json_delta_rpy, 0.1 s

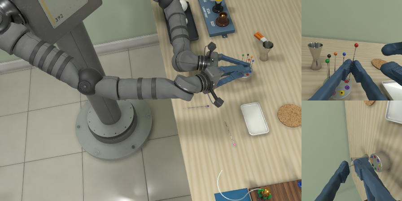R 709 263 142, 34 89 -31, -11 -29 -95, 12. L 705 329 88, 81 57 -14, 58 -82 0, 0. Camera 1006 -392 1129, -41 31 -86, 74 66 -12

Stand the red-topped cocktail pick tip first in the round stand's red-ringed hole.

{"right": {"position": {"x": -0.8, "y": -1.6, "z": -3.3}, "rotation": {"roll": -1.4, "pitch": -3.4, "yaw": 0.3}}, "left": {"position": {"x": 0.4, "y": 0.6, "z": 0.5}, "rotation": {"roll": 0.0, "pitch": 0.0, "yaw": -1.0}}}
